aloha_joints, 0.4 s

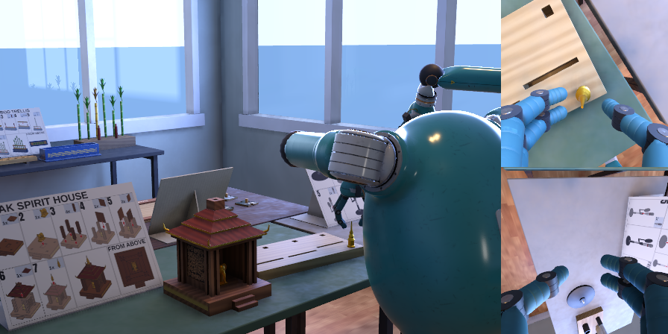R joints 70 111 -42 125 -84 84 -142, 393 -413 325, 34 -16 -93, 94 4 34, 35, tips 0 -26 146, 12 26 146, -12 25 146. L joints 100 4 -80 69 -103 76 -38, 441 -192 109, 18 -10 -98, -57 -82 -2, 38, tips 0 28 146, 12 -27 147, -12 -27 147. Torso joints 473. Camera -867 1232 638, 77 -61 -18, -62 -78 -1
[1.745, 0.077, -1.388, 1.200, -1.790, 1.326, -0.668, 0.30, 0.000, 0.028, 0.146, 0.012, -0.027, 0.147, -0.012, -0.027, 0.147, 1.230, 1.930, -0.724, 2.176, -1.467, 1.465, -2.472, 0.27, 0.000, -0.026, 0.146, 0.012, 0.026, 0.146, -0.012, 0.025, 0.146, 0.473]

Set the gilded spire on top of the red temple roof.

[1.692, 0.048, -1.434, 1.162, -1.829, 1.271, -0.673, 0.30, 0.000, 0.028, 0.146, 0.012, -0.027, 0.147, -0.012, -0.027, 0.147, 1.230, 1.930, -0.724, 2.176, -1.467, 1.465, -2.472, 0.28, 0.000, -0.027, 0.146, 0.012, 0.027, 0.146, -0.012, 0.025, 0.146, 0.473]
